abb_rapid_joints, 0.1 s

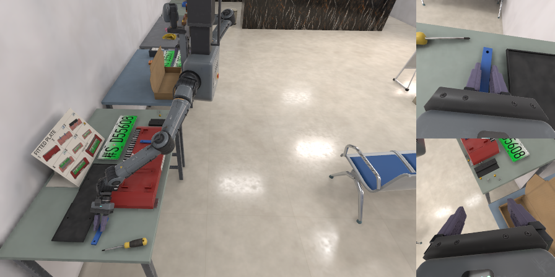R joints 43 136 -46 131 -43 63 -138, 241 -401 367, 10 64 -77, 99 -15 0, 94. L joints 9 66 -20 52 -27 -52 -55, 344 883 18, -4 77 -63, 100 5 0, 23. Torso joints 465. Base. Camera -262 1365 1100, 12 -75 -66, -99 -17 1
T_ROB_R: MoveAbsJ [43.1,136.4,-46.3,130.5,-43.4,63.5,-138.0], vmax, fine, tool0;
T_ROB_R: g_MoveTo 94.0;
T_ROB_L: MoveAbsJ [8.9,65.7,-19.6,51.9,-27.0,-51.7,-55.2], vmax, fine, tool0;
T_ROB_L: g_MoveTo 22.7;
Set_torso [465.4];
Set_base [0.0,0.0,0.0];

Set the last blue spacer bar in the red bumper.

T_ROB_L: MoveAbsJ [8.5,66.2,-19.1,52.6,-27.8,-52.0,-54.7], vmax, fine, tool0;
T_ROB_L: g_MoveTo 0.9;
